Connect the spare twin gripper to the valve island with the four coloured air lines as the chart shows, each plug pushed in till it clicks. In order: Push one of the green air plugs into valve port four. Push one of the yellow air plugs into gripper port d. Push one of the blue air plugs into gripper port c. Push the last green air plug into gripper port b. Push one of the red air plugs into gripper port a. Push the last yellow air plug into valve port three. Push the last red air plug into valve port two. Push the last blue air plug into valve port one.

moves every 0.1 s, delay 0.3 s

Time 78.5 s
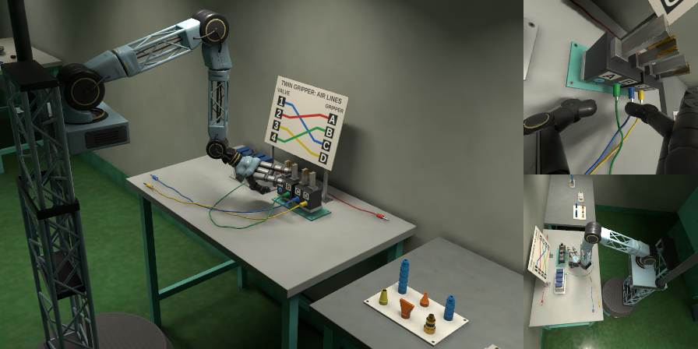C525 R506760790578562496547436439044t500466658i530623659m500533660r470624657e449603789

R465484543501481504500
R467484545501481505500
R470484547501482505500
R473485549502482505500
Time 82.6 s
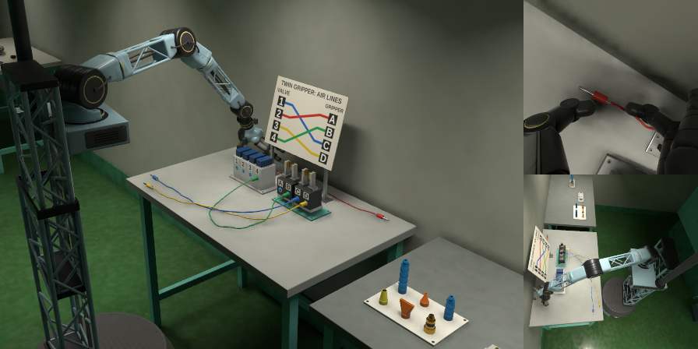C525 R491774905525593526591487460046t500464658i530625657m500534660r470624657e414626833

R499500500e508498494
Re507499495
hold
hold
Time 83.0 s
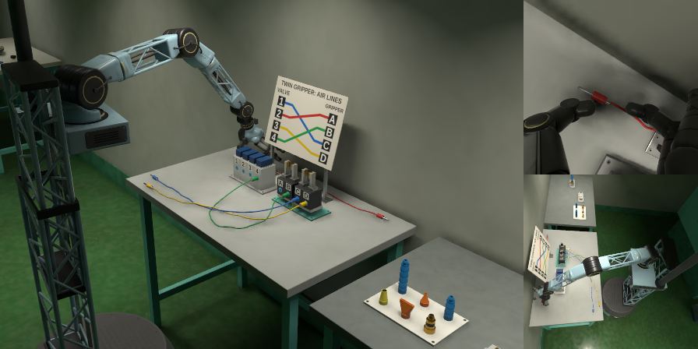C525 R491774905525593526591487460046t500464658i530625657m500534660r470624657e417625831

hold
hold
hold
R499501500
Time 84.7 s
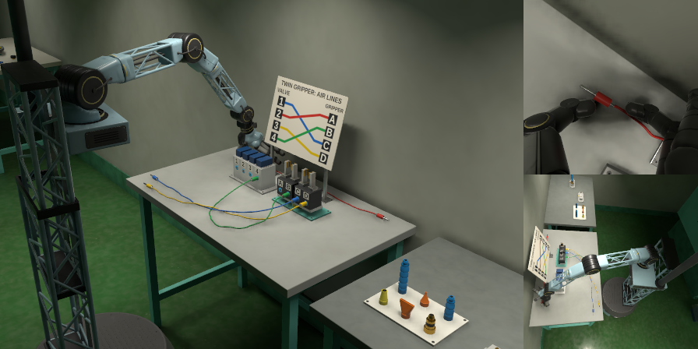C525 R490779905523593528593488465046t500464658i530625657m500534660r470624657e421629828

R500499499t500499501
hold
hold
hold
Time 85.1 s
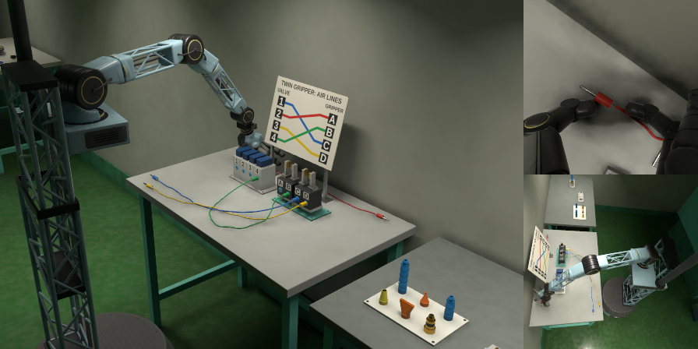C525 R490780906523593528593488465046t500465657i530625657m500534660r470624657e422630828

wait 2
Rm500498500
R500499500t500503500m500495500
Rt500507500m500491500
Rt500510500m500489500
Rt500512500m500488500
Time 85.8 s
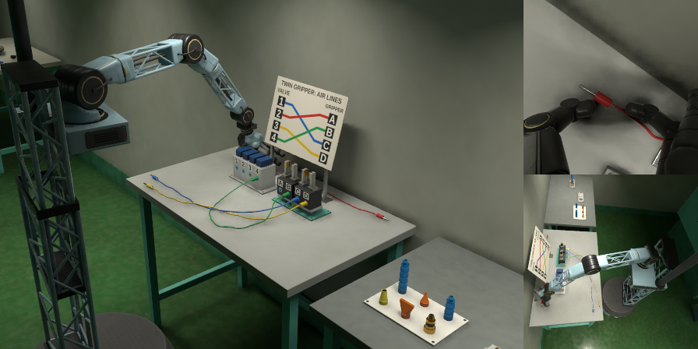C525 R490780905523593528593488465046t500465658i530625657m500533660r470624657e421630828

Rt500510500m500488500
R500500500t500509500m500495500
Rt500507500m500494500
Rt500497499m500497499
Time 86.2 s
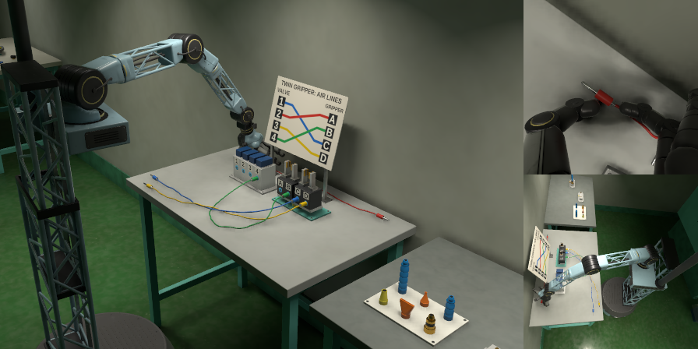C525 R490780905523593528593488465026t500473658i530625657m500522660r470624657e421630828

Rt500498498i500496503m500493497r500497503
Rt500502497i500493506m500489495r500493506
Rt500505497i500493506m500489495r500493506
Rt500505498i500492506m500491496r500492506
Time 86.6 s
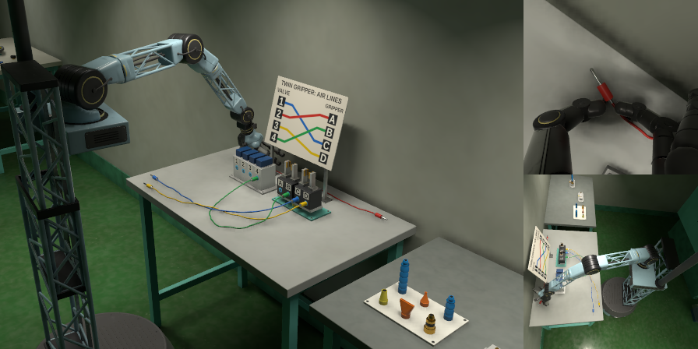C525 R490780905523593528593488465012t500480658i530625657m500516661r470624657e421630828

Rt500503500i500492506m500496499r500492506
Rt500503502i500508494m500508504r500507494
Rm500509504r500510492
hold
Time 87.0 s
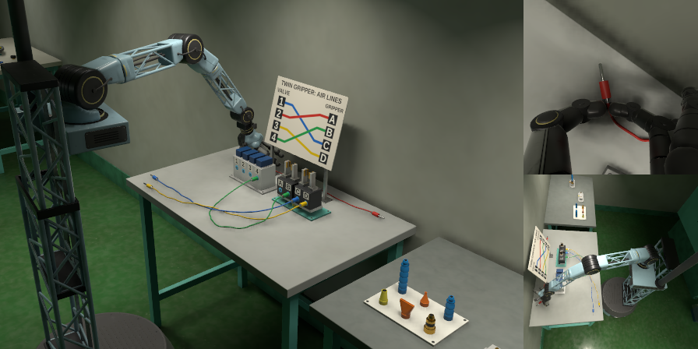C525 R490780905523593528593488465002t500481656i530617663m500506657r470617663e421630828

hold
Ri500502498
R500500500500499500500
R497500501500498500500
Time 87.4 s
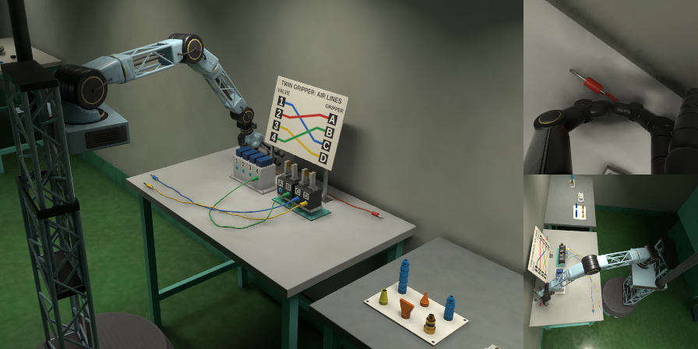C525 R490780905523593528593488465005t500484658i530623659m500512660r470624658e421630828

R494500501500497500500i500503497
R489500503500494500500
R485500505501491500500
R482501506502488500500
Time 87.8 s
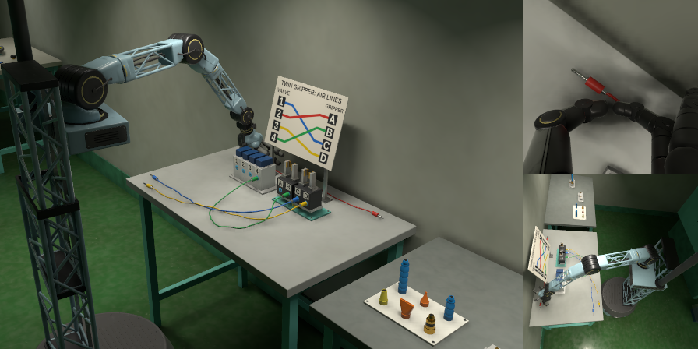C525 R489780906523593529593488466006t500484658i530622659m500513660r470624657e422630828

R481500506502485500500
R481500506503482500500
R484499507503481501500
R486500506503481501500
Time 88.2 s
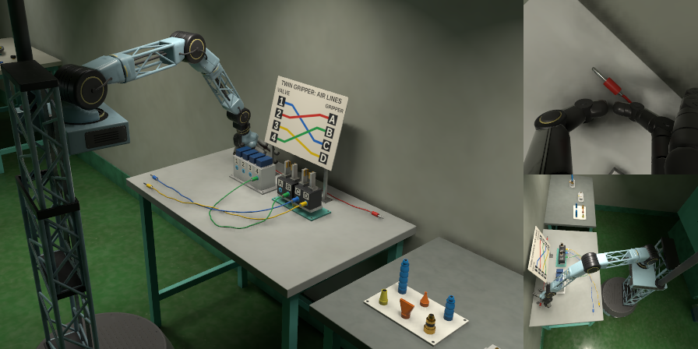C525 R483780908519593533597487480006t500484658i530622659m500513660r470624657e424628826

R487500505504481501500
R487500505504481501500
R488499504504481502500
R489499505503481502500
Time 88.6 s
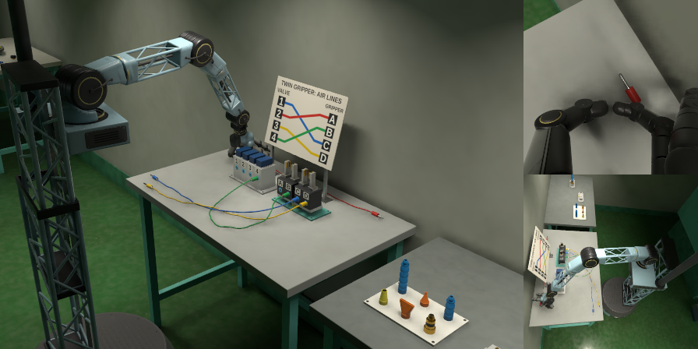C525 R476780911510591539599487506006t500484658i530622659m500513660r470624657e432628819

R490500504503481502500
R490500504503481502500
R491500503504482502500
R491500504504482503500
